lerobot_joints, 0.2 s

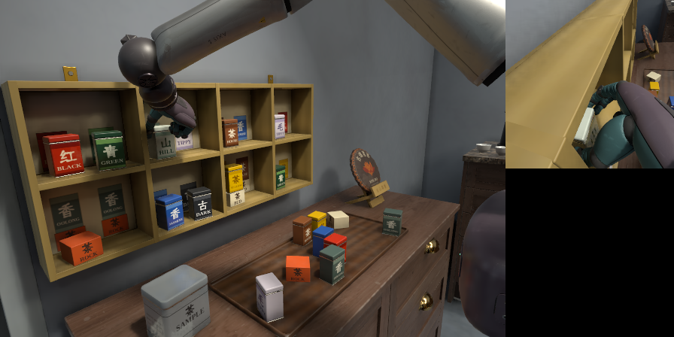R joints -8 50 30 68 95 -72 -14, 747 129 1176, 73 2 -68, 2 -100 0, 58, tips 15 10 124, 24 83 126, 6 83 125, -10 40 63, -21 39 57. Torso joints 797. Base. Camera 99 472 1241, 70 -68 -22, -70 -71 -4
{"j1.pos": -7.8, "j2.pos": 49.6, "j3.pos": 30.2, "j4.pos": 68.4, "j5.pos": 94.8, "j6.pos": -72.2, "j7.pos": -13.9, "grip.pos": 60, "thumb_x.pos": 14.7, "thumb_y.pos": 9.9, "thumb_z.pos": 124.4, "index_x.pos": 24.0, "index_y.pos": 83.0, "index_z.pos": 125.5, "middle_x.pos": 6.3, "middle_y.pos": 82.9, "middle_z.pos": 125.4, "ring_x.pos": -9.8, "ring_y.pos": 40.5, "ring_z.pos": 62.8, "little_x.pos": -21.2, "little_y.pos": 38.7, "little_z.pos": 57.3, "t1.pos": 796.6, "forward.pos": 0.0, "left.pos": 0.0, "turn_left.pos": 0.0}

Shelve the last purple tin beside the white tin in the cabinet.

{"j1.pos": -6.7, "j2.pos": 44.3, "j3.pos": 31.0, "j4.pos": 77.5, "j5.pos": 95.2, "j6.pos": -72.0, "j7.pos": -9.8, "grip.pos": 60, "thumb_x.pos": 14.8, "thumb_y.pos": 10.9, "thumb_z.pos": 124.4, "index_x.pos": 24.1, "index_y.pos": 82.8, "index_z.pos": 125.6, "middle_x.pos": 6.3, "middle_y.pos": 83.1, "middle_z.pos": 125.4, "ring_x.pos": -9.9, "ring_y.pos": 40.1, "ring_z.pos": 66.1, "little_x.pos": -20.8, "little_y.pos": 38.9, "little_z.pos": 59.0, "t1.pos": 796.6, "forward.pos": 0.0, "left.pos": -0.1, "turn_left.pos": 0.0}
